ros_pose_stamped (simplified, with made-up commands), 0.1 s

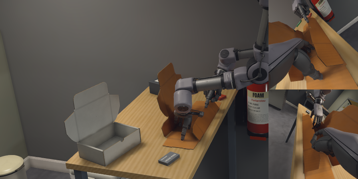R 288 -124 900, 8 12 -99, 61 78 14, 0, tips 33 78 94, 27 116 119, 5 40 64, -11 37 59, -27 36 55. L 403 119 866, 19 -3 -98, 5 100 -2, 90, tips 14 6 124, 25 -100 125, 5 -98 125, -16 -100 122, -38 -94 107. Base. Camera 166 1709 1665, 26 -91 -34, -97 -23 -11
right_pose: {position: {x: 0.2880, y: -0.1242, z: 0.9005}, orientation: {x: 0.323, y: 0.944, z: 0.069, w: 0.019}}
right_gripper: {position: 0.0000}
right_thumb: {thumb_x: 0.0326, thumb_y: 0.0782, thumb_z: 0.0945}
right_index: {index_x: 0.0271, index_y: 0.1159, index_z: 0.1189}
right_middle: {middle_x: 0.0050, middle_y: 0.0402, middle_z: 0.0637}
right_ring: {ring_x: -0.0112, ring_y: 0.0375, ring_z: 0.0587}
right_little: {little_x: -0.0269, little_y: 0.0363, little_z: 0.0547}
left_pose: {position: {x: 0.4033, y: 0.1187, z: 0.8663}, orientation: {x: 0.024, y: 0.995, z: -0.012, w: 0.095}}
left_gripper: {position: 0.0902}
left_thumb: {thumb_x: 0.0143, thumb_y: 0.0059, thumb_z: 0.1240}
left_index: {index_x: 0.0254, index_y: -0.1002, index_z: 0.1247}
left_middle: {middle_x: 0.0050, middle_y: -0.0984, middle_z: 0.1253}
left_ring: {ring_x: -0.0155, ring_y: -0.0997, ring_z: 0.1217}
left_little: {little_x: -0.0380, little_y: -0.0942, little_z: 0.1071}
base: {forward: 0.0000, left: 0.0000, turn_left: 0.000}

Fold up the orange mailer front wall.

right_pose: {position: {x: 0.2954, y: -0.1301, z: 0.8972}, orientation: {x: 0.314, y: 0.948, z: 0.047, w: 0.013}}
right_index: {index_x: 0.0270, index_y: 0.1124, index_z: 0.1204}
right_middle: {middle_x: 0.0050, middle_y: 0.0402, middle_z: 0.0636}
right_ring: {ring_x: -0.0117, ring_y: 0.0374, ring_z: 0.0586}
right_little: {little_x: -0.0266, little_y: 0.0360, little_z: 0.0548}
left_pose: {position: {x: 0.3990, y: 0.1188, z: 0.8526}, orientation: {x: 0.028, y: 0.995, z: -0.011, w: 0.094}}
left_gripper: {position: 0.0875}
left_thumb: {thumb_x: 0.0150, thumb_y: 0.0036, thumb_z: 0.1245}
left_index: {index_x: 0.0254, index_y: -0.0976, index_z: 0.1254}
left_middle: {middle_x: 0.0050, middle_y: -0.0986, middle_z: 0.1253}
left_ring: {ring_x: -0.0158, ring_y: -0.0998, ring_z: 0.1217}
left_little: {little_x: -0.0383, little_y: -0.0969, little_z: 0.1054}
base: {forward: 0.0001, left: -0.0001, turn_left: 0.000}
